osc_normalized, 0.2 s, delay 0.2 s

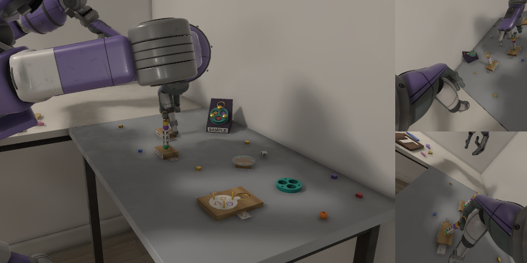R 490 -29 887, 0 0 -100, 23 97 0, 67, tips 9 -19 120, 20 32 93, 4 93 125, -10 40 66. L 450 320 1001, 0 0 -100, -92 39 0, 36, tips 15 -21 125, 24 -72 125, 6 -72 125, -10 -40 66. Base. Camera 98 -922 1214, 45 83 -34, 88 -47 0

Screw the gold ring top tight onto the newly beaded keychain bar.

[-0.004, 0.005, -0.001, 0.001, 0.004, 0.335, -0.38, 0.000, 0.000, 0.000, -0.004, -0.012, 0.001, 0.000, 0.000, 0.000, 0.000, 0.000, 0.000, 0.000, 0.000, 0.000, 0.000, 0.000, 0.000, 0.24, 0.000, 0.000, 0.000, 0.000, 0.000, 0.000, 0.000, 0.000, 0.000, 0.000, 0.000, 0.000, 0.000, 0.000, 0.000]
